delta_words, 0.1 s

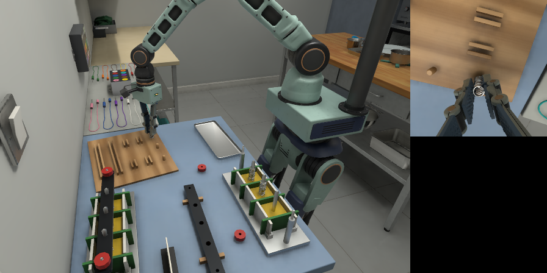R -206 538 913, -1 100 -2, -80 1 60, 16. Base. Camera 586, 0 53 85, 100 -1 0

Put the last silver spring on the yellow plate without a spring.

R up 15 near 1 close 3 B500500500
